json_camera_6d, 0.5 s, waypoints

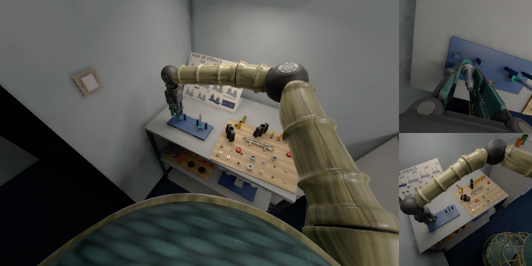R -133 -122 869, 1 65 76, 87 37 -33, 28. Camera 683, 0 -64 -76
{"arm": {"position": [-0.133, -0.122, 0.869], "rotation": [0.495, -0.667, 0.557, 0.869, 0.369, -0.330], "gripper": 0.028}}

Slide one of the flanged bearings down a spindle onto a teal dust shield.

{"arm": {"position": [-0.133, -0.100, 0.894], "rotation": [0.495, -0.664, 0.561, 0.869, 0.374, -0.324], "gripper": 0.017}}
